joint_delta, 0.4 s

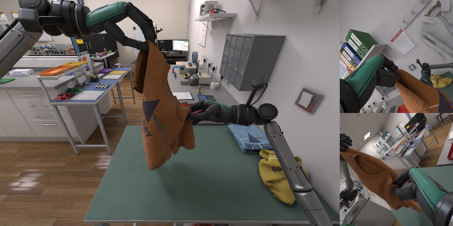R joints 28 24 -8 103 96 -72 36, 463 -57 1213, -39 91 -17, 92 39 -1, 0, tips 15 45 122, 23 57 126, 5 55 125, -12 50 122, -28 52 109. L joints 82 45 -45 90 132 -59 -43, 477 54 1412, 16 -71 -69, -2 70 -72, 0, tips 17 -46 121, 20 -60 126, 5 -57 125, -12 -53 121, -28 -55 109. Torso joints 367. Base. Head 0 30. Camera 102 0 1448, 85 0 -52, 0 -100 0

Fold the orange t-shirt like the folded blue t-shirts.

R484535510575390576581500t503519491i496485494m500494497r500500500 L496531487533454558546500t501485492i500515494m500505498r500500500 B500500500
